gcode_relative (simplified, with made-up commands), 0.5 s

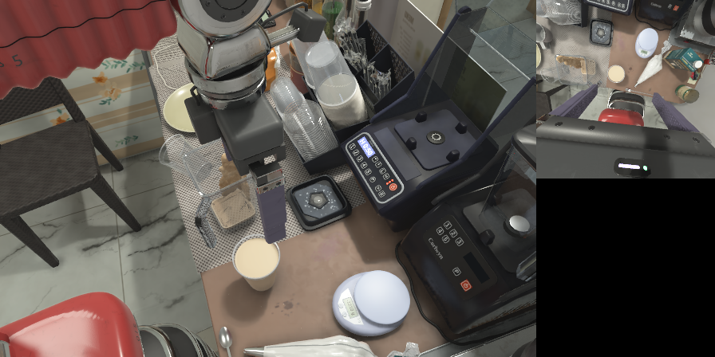R 459 59 1153, 0 0 -100, 0 -100 0, 128. Camera 401 -210 1545, 17 57 -81, 92 -39 -8

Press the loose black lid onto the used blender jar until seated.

G91 G1 X24.2 Y24.2 Z-23.4
